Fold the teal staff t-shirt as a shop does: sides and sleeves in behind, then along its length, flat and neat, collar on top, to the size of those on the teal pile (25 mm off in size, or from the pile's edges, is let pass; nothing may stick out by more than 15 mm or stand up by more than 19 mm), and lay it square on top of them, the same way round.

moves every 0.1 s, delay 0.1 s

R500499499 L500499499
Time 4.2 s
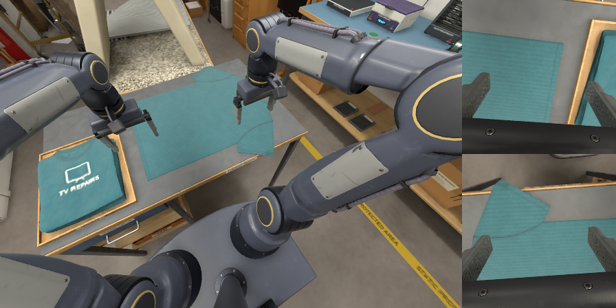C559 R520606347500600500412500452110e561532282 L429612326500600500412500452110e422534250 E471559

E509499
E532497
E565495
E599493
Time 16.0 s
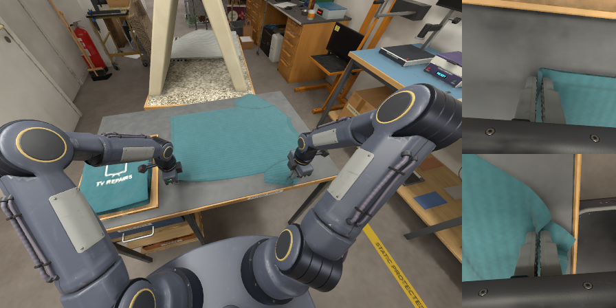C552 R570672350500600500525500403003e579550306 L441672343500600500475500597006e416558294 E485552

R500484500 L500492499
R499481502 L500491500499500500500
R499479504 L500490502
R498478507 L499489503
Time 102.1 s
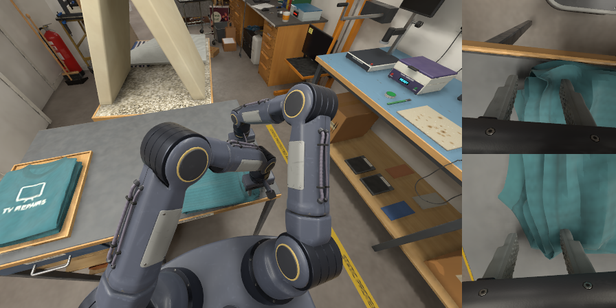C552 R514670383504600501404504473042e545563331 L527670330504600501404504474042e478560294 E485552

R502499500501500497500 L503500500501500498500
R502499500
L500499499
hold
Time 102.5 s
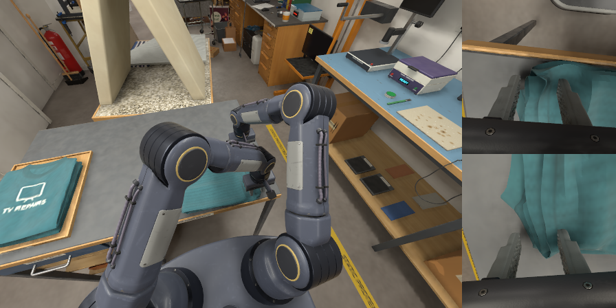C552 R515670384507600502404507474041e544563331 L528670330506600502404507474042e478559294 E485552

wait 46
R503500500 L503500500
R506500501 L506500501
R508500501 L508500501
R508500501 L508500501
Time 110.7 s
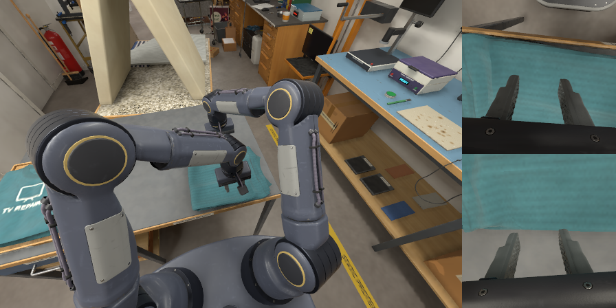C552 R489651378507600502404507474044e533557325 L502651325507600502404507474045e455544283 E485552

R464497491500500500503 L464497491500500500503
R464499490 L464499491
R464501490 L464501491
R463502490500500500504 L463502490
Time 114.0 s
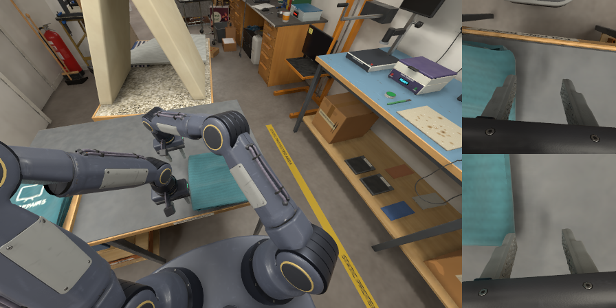C552 R442661367508600502404508474051e498576324 L454661314508600502404508474051e427539271 E485552

R513506501 L512507501
R513506502501500499500 L512507501500500499500
R513506502501500499500 L512506501500500498500
R508506501 L508506500
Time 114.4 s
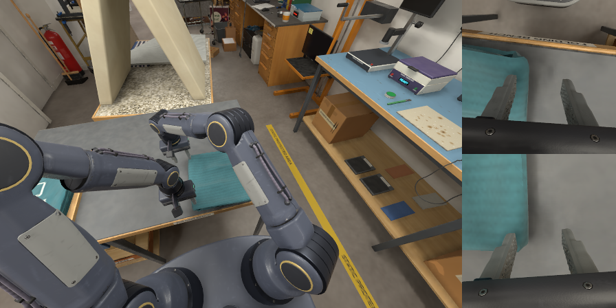C552 R447663368509600503404510474051e501575325 L459664314509600503404510474051e430540275 E485552

R504506500 L503506500
R502506499 L501506500
R501505499 L501506499
R501505499 L502506499
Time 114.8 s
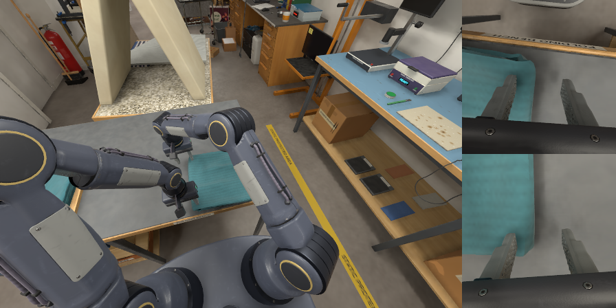C552 R449666368510599503404510474051e501575325 L461666315510599502404511474051e431542278 E485552

R501506499 L502506499
R502506499 L501506499
R502506500 L501505499
L501503500
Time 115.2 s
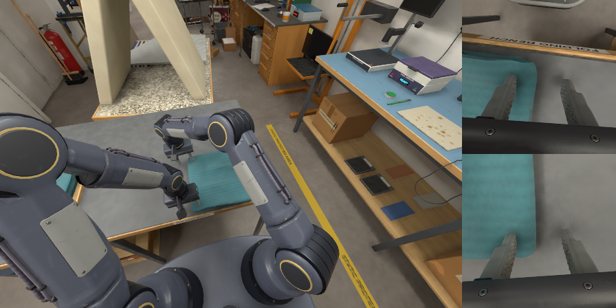C552 R449669368510599503404510474051e501576326 L461669315510599502404511474051e432543281 E485552

hold
hold
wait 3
R502500499 L502499500
R504500500 L504500500
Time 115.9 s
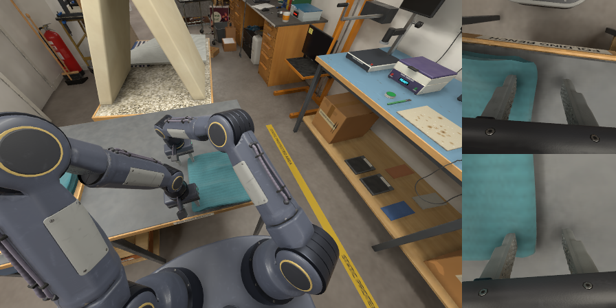C552 R449670368510599503404510474051e501576326 L461670315510599503404511474051e432543282 E485552

R506500501 L506500500
R507500501 L507500501
R507500501 L507500501
R507500501 L507500501
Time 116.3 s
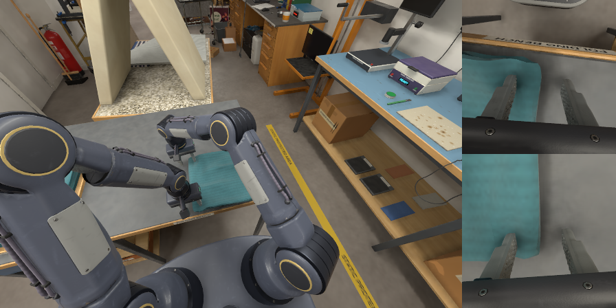C552 R451670369510599503404510474051e502576326 L464670315510599503404511474051e434544282 E485552

R508499501 L508500501
R508499501 L508500501
R507500501 L507500501
R507500501 L507500501
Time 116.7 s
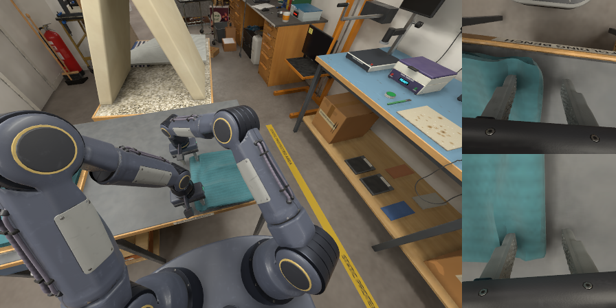C552 R454670369510599503404510474051e504574327 L466670316510599503404511474051e436544284 E485552

R506500501 L506500501
R505500500 L505500500
hold
hold
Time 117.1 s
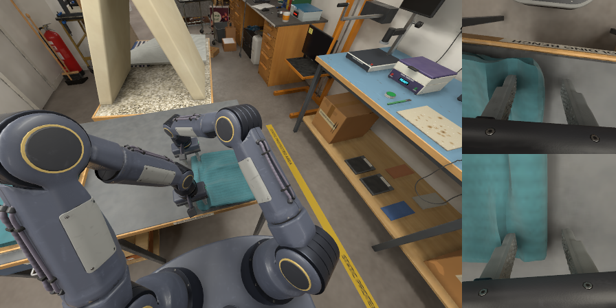C552 R456670370510599503404510474051e505574327 L469670317510599502404511474051e438544284 E485552

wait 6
R501499500
hold
hold
L503500500
R500500499 L505500501
L506500501
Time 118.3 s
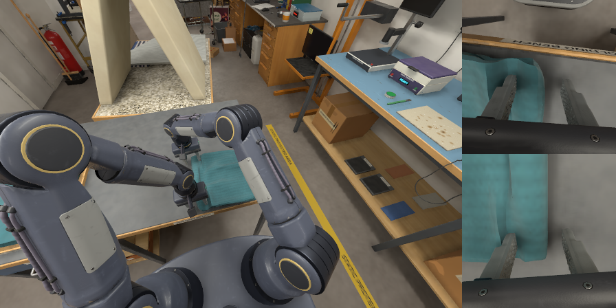C552 R456670370510599503404510474051e506574327 L469671317510599503404511474051e438544285 E485552

L505500501
R501501499500500499500 L503501500
R501503499 L502502499
R501503499 L501503499
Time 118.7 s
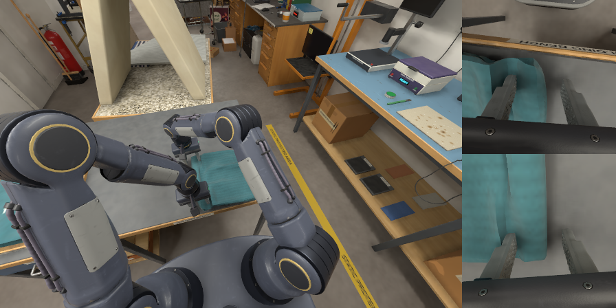C552 R456671370510599503404511474051e505574327 L471671317510599503404511474051e439545285 E485552

R501503500500500500495 L500503499501500499496
R502502500500500499500 L501502500
R502501500501500499491 L502501500500500499492
R503500500501500499500 L503501500500500499500
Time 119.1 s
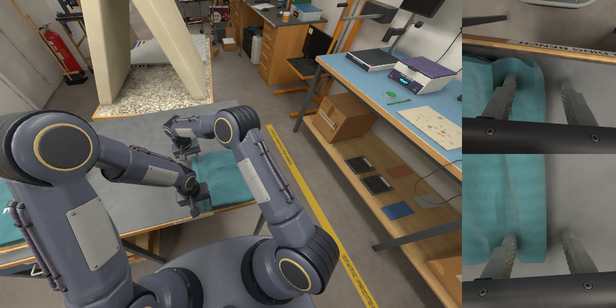C552 R456672370511599503404512474051e504575328 L471672317511599503404512474047e439545286 E485552

R502500499500500499495 L503500500500500499496
R502501499
R502501500500500499496 L502500500500500499496
R503500500501500499500 L503501500501500499500
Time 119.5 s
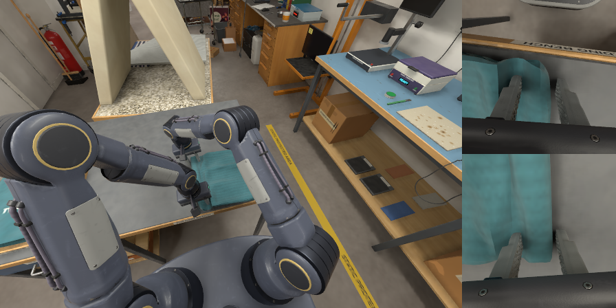C552 R457672370513599503404514474038e504575327 L472672318513599503404513474039e438546287 E485552

R502500500501499499494 L502501500501500498496
R503500500501499499500 L503500500501500498493
R502501500500500499497 L502500500500500499493
R503500500 L503500499
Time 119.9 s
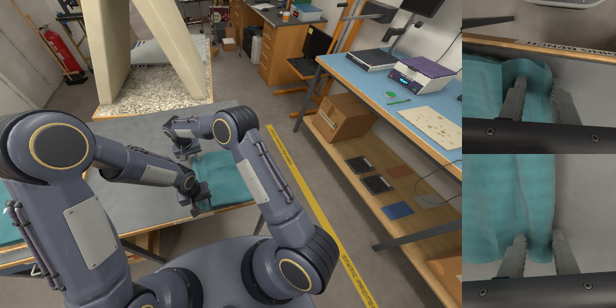C552 R458672371515599504405516474028e504575327 L473672318516599505405517474028e437546287 E485552

R503500500500500500495 L503501499500500500497
R503500500 L503500500500500501500
R503500500500500501497 L503500500500500501496
R503500500 L503500500500500502500
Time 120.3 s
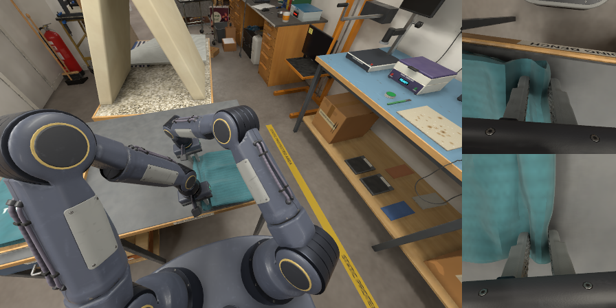C552 R459671371516599504405516474021e504575327 L474672318516599504405516474022e438546287 E485552

R503500500500500502495 L503500500499500502495
R503500500499500503500 L503500500499500502500
R504500500499500503493 L502501500499500503493
R504500500499500502493 L503501500500500503493
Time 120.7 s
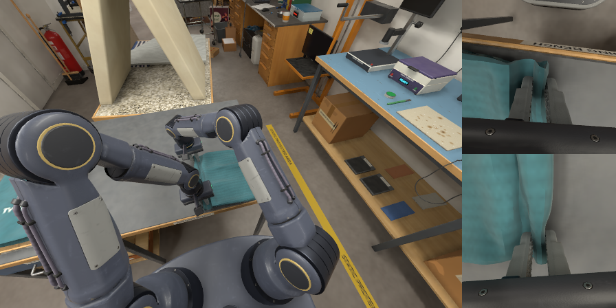C552 R460671371513599503404513474015e506574328 L475671319513599503404514474014e440546287 E485552

R503501499499500502495 L503501499500500503500
R502501499500500502495 L502501500499499502500
R502501499500499502500 L502500500499500502500
hold
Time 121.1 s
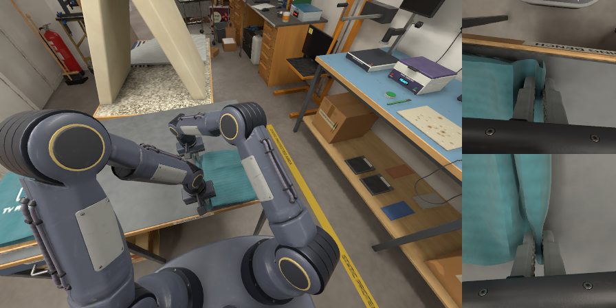C552 R461671371510599503404510474008e508572328 L475671319510599503404510474009e443546287 E485552

R501502499499500501500
hold
R501501499
hold
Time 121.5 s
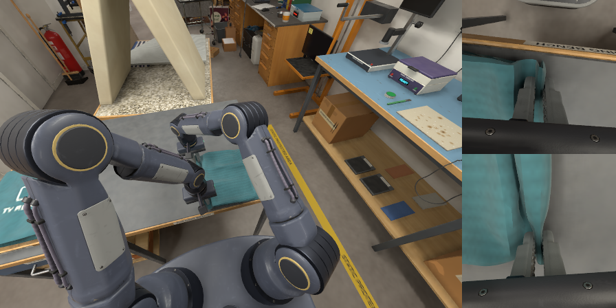C552 R461671372508600502404509474008e509572329 L475671319509600502404509474009e444545287 E485552

hold
R501500499 L501499499
R502498499 L501497499
R502495499 L502495499
R502493499 L502493499500500501500
R502491499 L503491499e496498496
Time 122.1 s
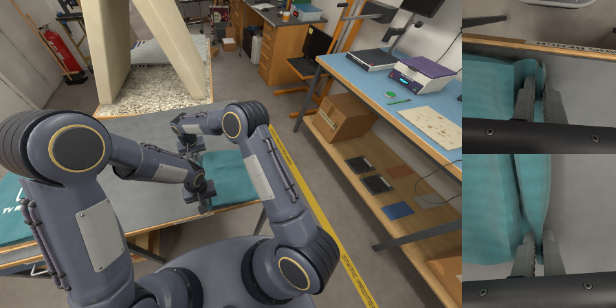C552 R461670371508600502404509474008e510572328 L476670319509600502404509474009e444545286 E485552

R502490500 L503490500e495497496
R502488500500500501500 L502488500
R503486500 L503486500
R504484500 L504485500500500501500
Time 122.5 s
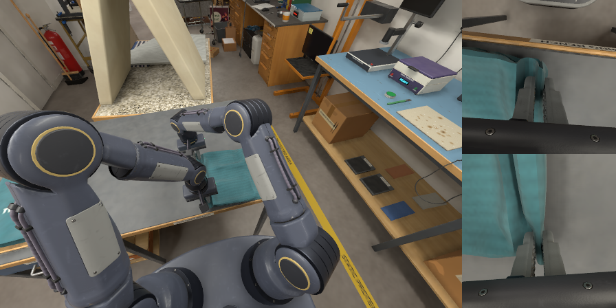C552 R462666372508600502404508474008e511570328 L477666319508600502404508474009e443543284 E485552

R503483500500500501500 L504484500
R503482500 L504483500
R504482500 L503482500499500501500
R504482500 L503483500
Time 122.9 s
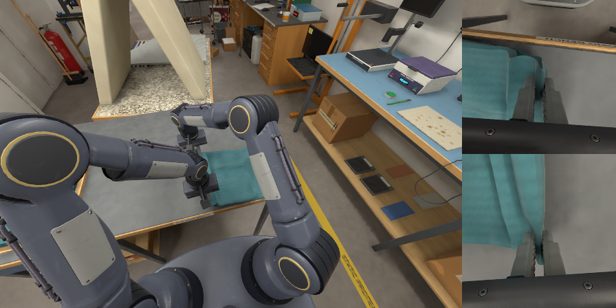C552 R463659372507600502404507474008e514566326 L478659319507600502404508474009e441541279 E485552

R504482500500500501500 L504483501
R503482501e509495500 L504483500
R504483500 L504483500500500501500
R504483501500500501500 L504482500
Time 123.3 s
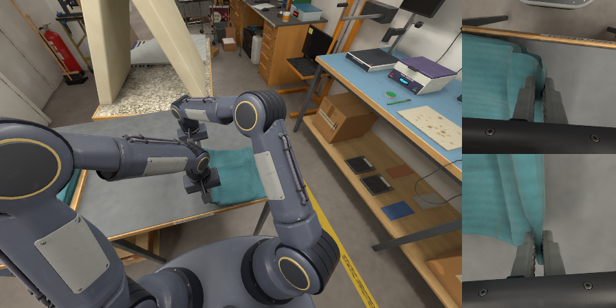C552 R465652372506600502404506474008e517563325 L479652320506600501404506474009e440539275 E485552

R504482500 L504482500
R503482500 L503483500500500501500
R503482500 L503483500
R504483500499500501500 L504483500
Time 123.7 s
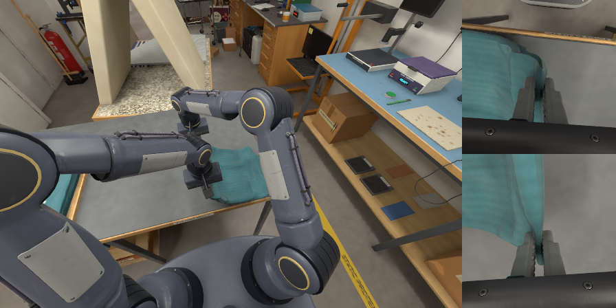C552 R466644373505600502404505474008e520560324 L481645320505600502404505474009e439537272 E485552

R504482500 L504482500
R504482500500500501500 L504482500500500501500
R503482500 L503483500
R503482500 L504483500
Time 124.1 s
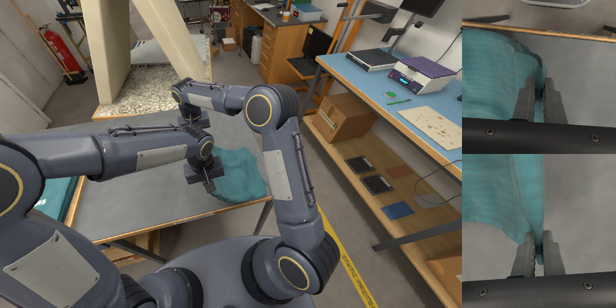C552 R468637373504600501404504473008e522557322 L482637320504600501404504474009e439536268 E485552

R503483500500500501500 L503483500499500501500
R504483500 L503482500
R504482500 L504482500
R504482500 L504482500500500501500
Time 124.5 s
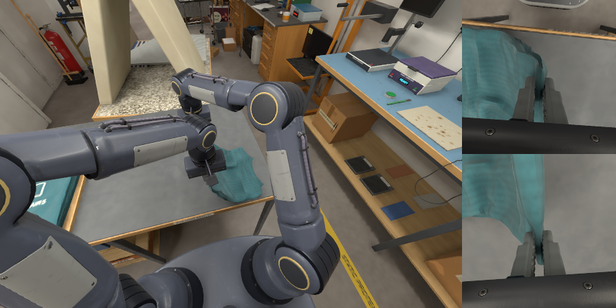C552 R469630374503600501404503473008e524555321 L484630321503600501404503474009e438535266 E485552

R504482500500500501500 L504483500
R504482500 L504483500
R503482500 L504482500500500501500
R503482500499500501500 L503482500
